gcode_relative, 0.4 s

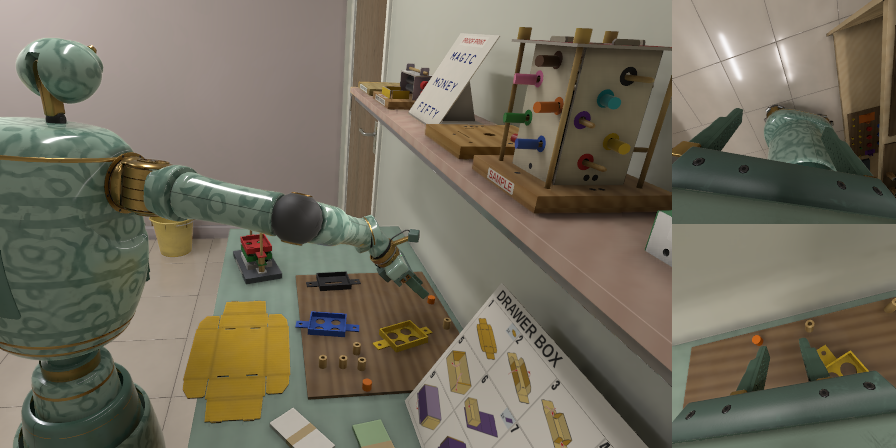R 417 -732 893, 34 -62 -71, -88 -48 0, 42. L 371 178 725, 0 0 -100, 0 -100 0, 110. Base. Camera -586 -897 1482, 85 34 -40, 38 -92 4

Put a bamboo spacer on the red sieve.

T1 G91 G1 X-12.3 Y-66.6 Z-18.8 A-0.2 B-0.2 C-3.1 S42.2
